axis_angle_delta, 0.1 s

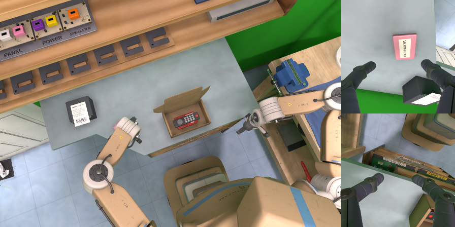R 321 -231 1001, 0 -1 -100, -34 94 -1, 47, tips 0 -32 146, 0 31 147. L 511 324 965, 33 19 -93, -49 87 0, 76, tips 0 47 146, 0 -46 147. Base. Camera 239 185 2087, 23 -9 -97, -31 -95 1

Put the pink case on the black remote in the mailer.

right position: 0.0 0.0 0.0; gripper: 4.7; thumb: 0.0 0.0 0.0; index: 0.0 0.0 0.0
left position: 0.0 0.4 -0.8; rotation: -0.01 0.11 0.99 0.5; gripper: 7.7; thumb: 0.0 0.0 0.0; index: 0.0 0.0 0.0
base: 0.0 0.0 0.0
